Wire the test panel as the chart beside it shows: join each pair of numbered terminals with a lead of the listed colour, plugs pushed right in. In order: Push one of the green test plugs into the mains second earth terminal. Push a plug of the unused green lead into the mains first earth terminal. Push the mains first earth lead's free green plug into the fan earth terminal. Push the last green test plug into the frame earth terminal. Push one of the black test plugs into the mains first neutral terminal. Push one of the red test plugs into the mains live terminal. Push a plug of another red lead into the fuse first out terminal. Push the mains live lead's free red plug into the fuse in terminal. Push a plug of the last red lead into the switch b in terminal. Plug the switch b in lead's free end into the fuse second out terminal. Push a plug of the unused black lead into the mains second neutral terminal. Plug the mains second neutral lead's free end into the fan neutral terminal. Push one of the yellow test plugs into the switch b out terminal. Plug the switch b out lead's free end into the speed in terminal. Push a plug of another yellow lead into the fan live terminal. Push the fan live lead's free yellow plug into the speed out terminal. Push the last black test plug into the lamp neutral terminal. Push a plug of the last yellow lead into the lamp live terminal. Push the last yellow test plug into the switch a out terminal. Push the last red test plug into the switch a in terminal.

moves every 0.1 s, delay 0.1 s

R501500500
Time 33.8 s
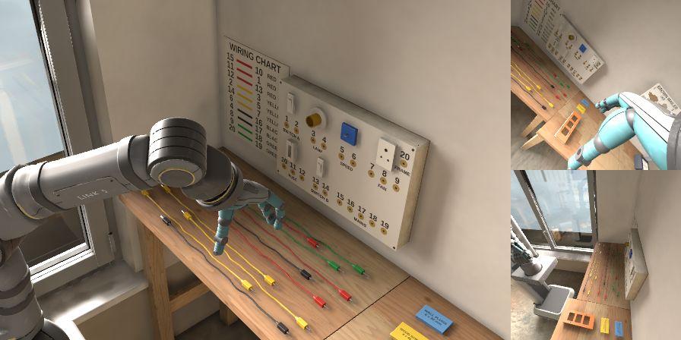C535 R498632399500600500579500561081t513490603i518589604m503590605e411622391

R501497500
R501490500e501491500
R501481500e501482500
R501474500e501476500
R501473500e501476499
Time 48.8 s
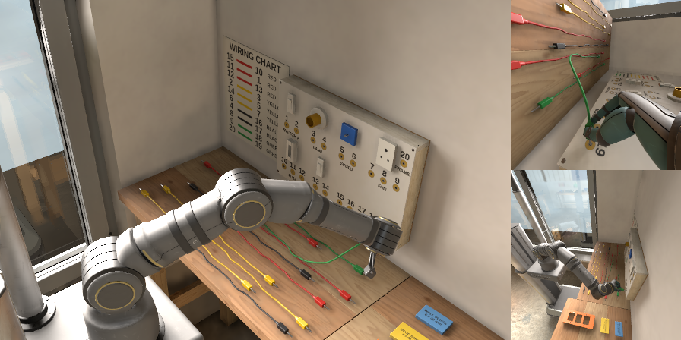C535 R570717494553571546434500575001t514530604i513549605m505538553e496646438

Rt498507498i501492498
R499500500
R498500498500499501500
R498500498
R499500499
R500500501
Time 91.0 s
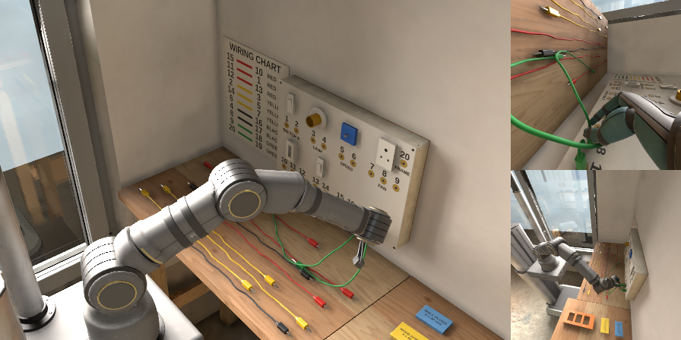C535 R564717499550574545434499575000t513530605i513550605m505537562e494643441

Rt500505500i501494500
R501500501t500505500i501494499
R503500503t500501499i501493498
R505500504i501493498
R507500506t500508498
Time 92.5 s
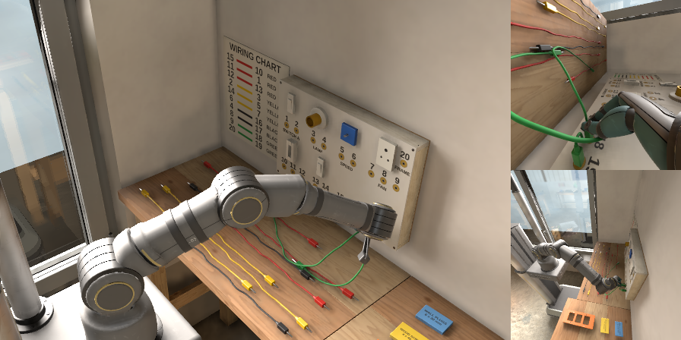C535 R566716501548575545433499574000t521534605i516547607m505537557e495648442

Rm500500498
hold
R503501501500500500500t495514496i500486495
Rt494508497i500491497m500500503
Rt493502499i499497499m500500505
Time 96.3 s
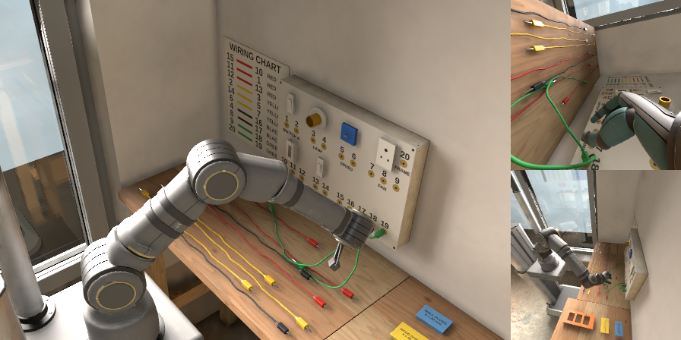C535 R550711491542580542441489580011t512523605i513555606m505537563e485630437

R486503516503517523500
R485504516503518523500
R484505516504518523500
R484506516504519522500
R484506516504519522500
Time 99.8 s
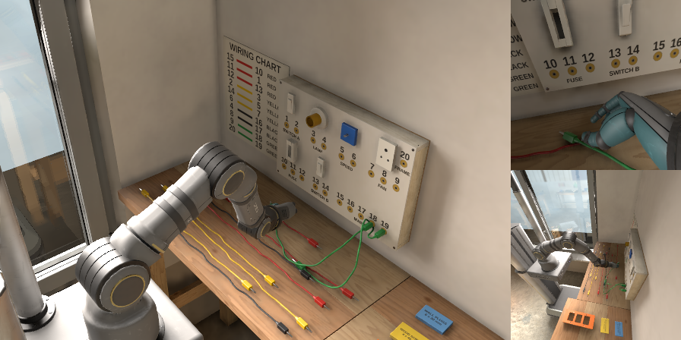C535 R518738546482559579598499522011t512523605i513555606m505537563e484647462

R495505512500504500500
R492510518500505500500
R491514519500506501500
R493516517500505501500
R495516513
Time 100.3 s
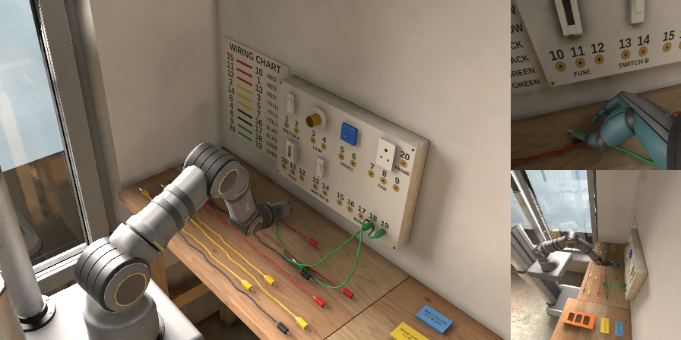C535 R516742553487559580599500516011t512523605i513555606m505537563e481651468

R498513508500502500500
R499510504
hold
R500502500
hold
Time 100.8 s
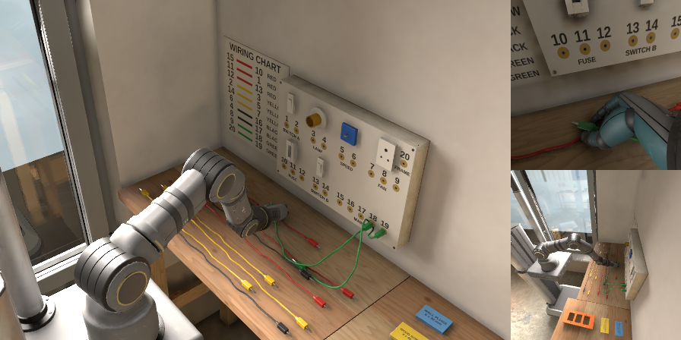C535 R515746556489559580599500513010t513523605i513555606m505537563e479657472

hold
hold
hold
hold
hold
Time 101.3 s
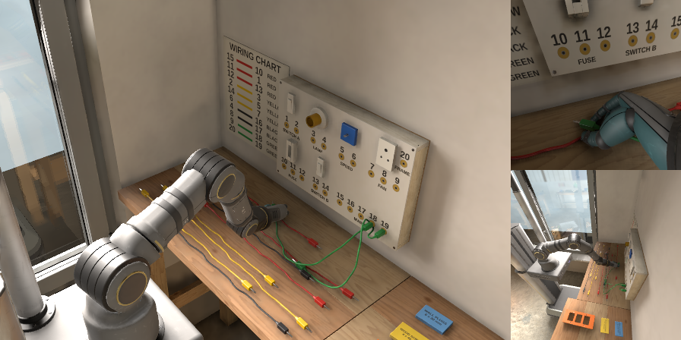C535 R515746556489559580599500513010t513523605i513555606m505537563e479657472

Rt498500500
R500498499500500500500
R500491498500502500500i499500499
R502485491500505500500i500500499
R504482479500510501500
R508485465500515501500t501500500i500500501
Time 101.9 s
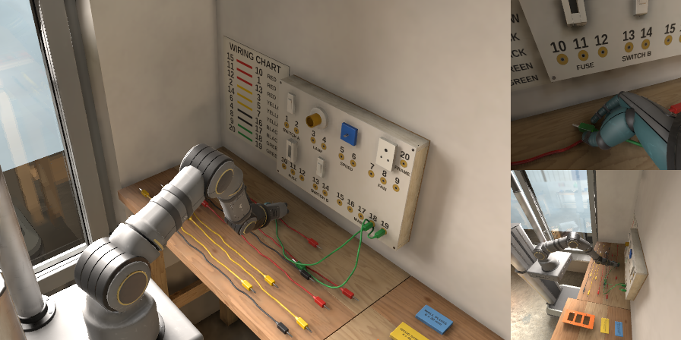C535 R515743554493559581600500509010t512523605i513555605m505537563e478654471

R512490454500520501500
R517492447500522501500
R521490444499524501500
R525484446499525501500
R528479449499525501500
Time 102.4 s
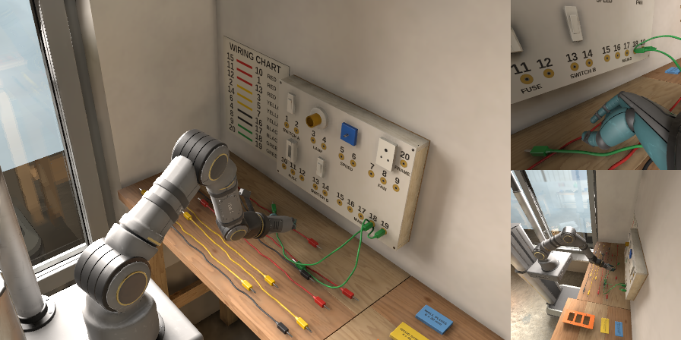C535 R522738532518559579597502476010t513523605i513555606m505537563e476643467

R530474452499524501500
R531470454499523501500
R531467456498522500500
R531466457498521500500
R533467458498520500500
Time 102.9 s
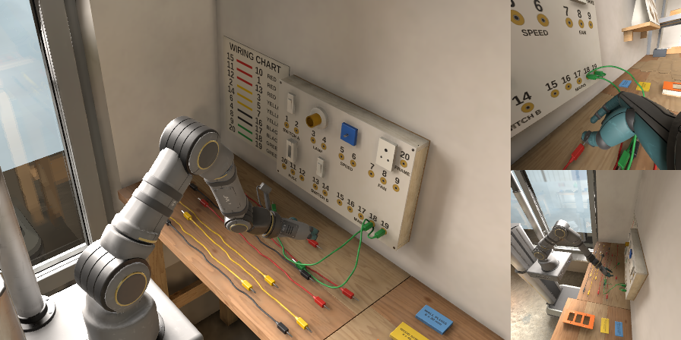C535 R535726512542560567584502445010t513523605i513555606m505537563e472632459

R536469460499520500500
R539478469499517499500
R541491483499513499500
R538502498499508499500
R532505507
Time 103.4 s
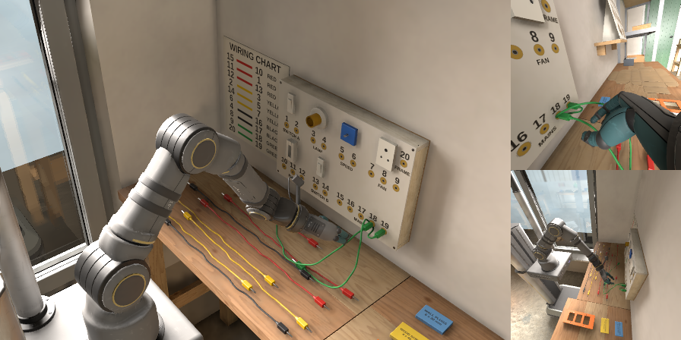C535 R554715495561561550563500423010t513523605i513555606m505537563e472628454

R524505511500501500500
R518503511
R514502511
R511500509
R510500508
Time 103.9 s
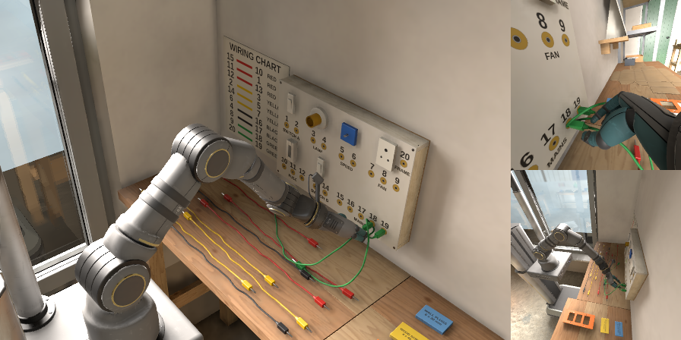C535 R564717499562562549562500421010t513523605i513555606m505537563e478635457

R509500506
R507500505i500501499
Ri500502499
hold
hold
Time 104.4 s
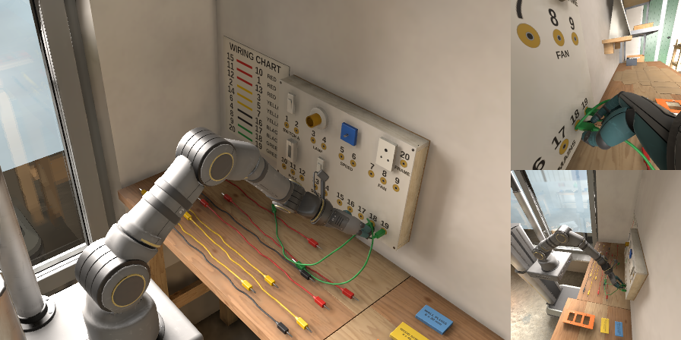C535 R567717502562561549562500421010t513523605i513554604m505537563e479637458

hold
Ri500502501
hold
Rt500505500i500498501
R501500500i500497500
Rt500505500i500496500
Rt500501500i500495500
hold
R500500499i501495500
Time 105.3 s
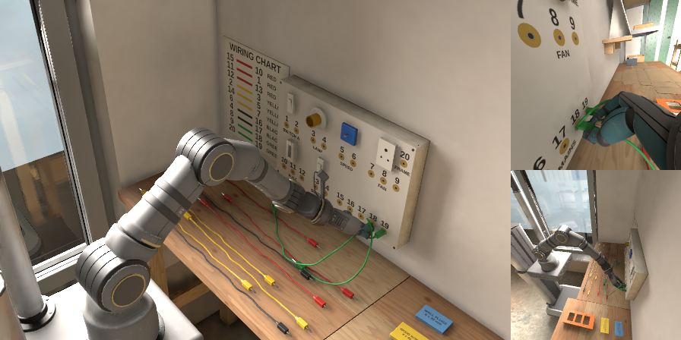C535 R567717502562561549562500422005t513527605i513551605m505537563e479637458

R498500498t501509498i501493498m500500499
R497500498t502521492i503482492m500500497
R497500497t504532485i506473484
R497500496t504533484i507471483m500500497
R497499496i506471483m500500497
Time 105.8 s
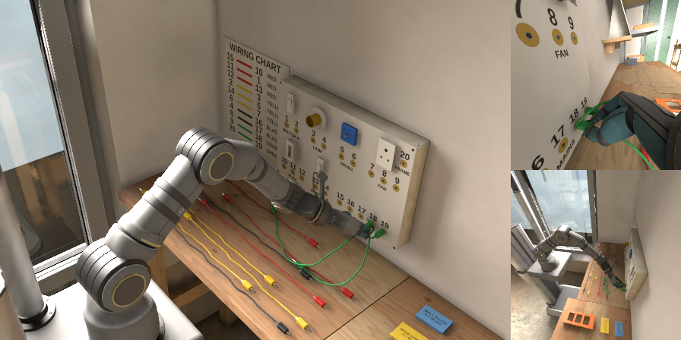C535 R567717502562561549562500422001t513529604i513548605m505537561e479637458

hold
R499499498m500500497
Rt503532483
hold
Rm500500498
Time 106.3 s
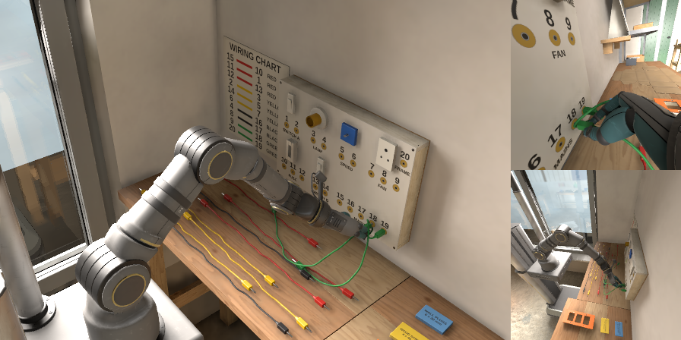C535 R566717501562561549562500422000t514530605i514548605m505537557e479636458

hold
Rt503530485i505472484m500500498
Rt503528487i505474486m500500498
Rt502526488i504476488
R498500498t502525489i504477489
R496500496t502524489
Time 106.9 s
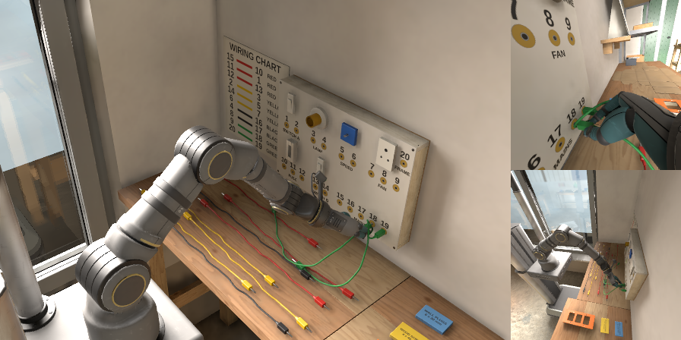C535 R566717501562561549562500422000t513530605i514548605m506537554e479636458

R494499495t502523490i504478489
R494499494i504478490
R494499495t502522491
R495500495
R495500495
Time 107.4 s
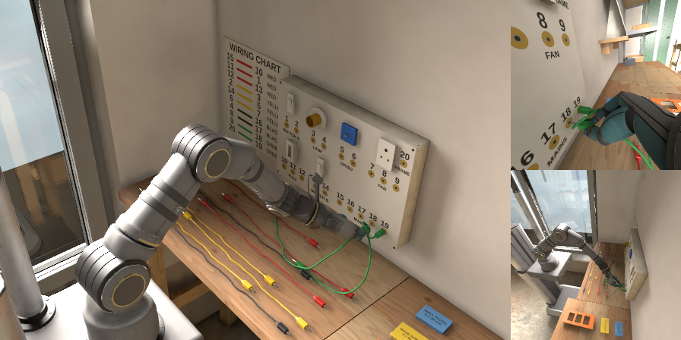C535 R564717499562561549562500422000t513531604i513549606m506537553e478635457

R495500495t502521491i504479490
hold
hold
hold
hold
